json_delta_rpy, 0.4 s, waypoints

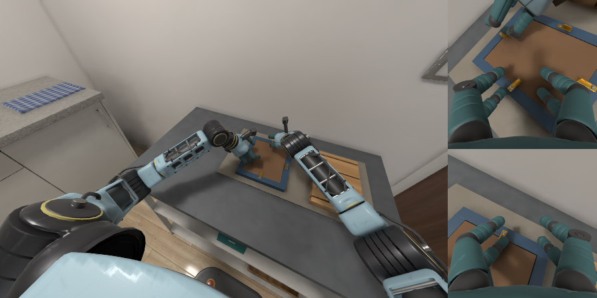R 703 28 65, 78 20 -59, 40 -89 23, 50, tips 19 -33 131, 19 33 131, -19 33 131, -19 -31 131. L 571 122 58, 54 -45 -71, -76 -62 -19, 50, tips 19 33 131, 19 -33 131, -19 -33 131, -19 32 131. Base. Head 26 46. Camera 126 36 530, 62 30 -72, 44 -90 0

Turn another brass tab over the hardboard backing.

{"right": {"position": {"x": -6.3, "y": -4.1, "z": 15.5}, "rotation": {"roll": -0.3, "pitch": 0.6, "yaw": 2.1}, "thumb": {"thumb_x": 0.0, "thumb_y": 0.0, "thumb_z": 0.5}, "index": {"index_x": 0.0, "index_y": 0.9, "index_z": 0.4}, "middle": {"middle_x": 0.0, "middle_y": 0.9, "middle_z": 0.4}, "ring": {"ring_x": 0.0, "ring_y": -4.0, "ring_z": 0.0}}, "left": {"position": {"x": 0.0, "y": 0.4, "z": -1.7}, "rotation": {"roll": 0.2, "pitch": 0.0, "yaw": 0.0}, "grip": 0.44, "thumb": {"thumb_x": 0.0, "thumb_y": -0.2, "thumb_z": 0.0}, "index": {"index_x": 0.0, "index_y": 0.3, "index_z": 0.0}, "middle": {"middle_x": 0.0, "middle_y": -0.9, "middle_z": -0.4}, "ring": {"ring_x": 0.0, "ring_y": 2.7, "ring_z": 1.1}}, "base": {"forward": 0.0, "left": -0.1, "turn_left": 0.0}}
